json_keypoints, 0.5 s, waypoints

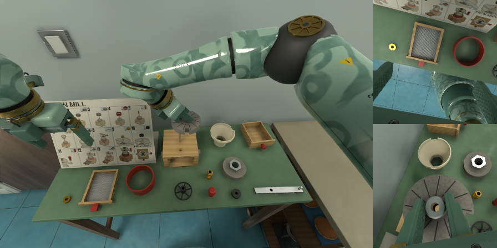R 486 -31 1088, 28 -51 -81, -87 -49 1, 28. L 380 293 1115, 9 0 -100, 1 -100 0, 110. Base. Camera 126 -6 1436, 68 -5 -73, -7 -100 0
{"right": {"points": [452.1, 31.1, 1185.7, 506.4, -18.7, 1088.0, 465.0, -42.3, 1088.7]}, "left": {"points": [369.6, 292.8, 1235.0, 380.5, 228.0, 1115.4, 379.7, 358.0, 1115.6]}, "base": [0.0, 0.0, 0.000]}

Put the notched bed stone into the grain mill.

{"right": {"points": [492.2, 54.8, 1180.1, 535.2, -2.0, 1083.0, 517.8, -11.9, 1083.2]}, "left": {"points": [369.4, 293.3, 1234.9, 380.4, 228.4, 1115.4, 379.6, 358.4, 1115.4]}, "base": [0.0, -0.1, 0.000]}
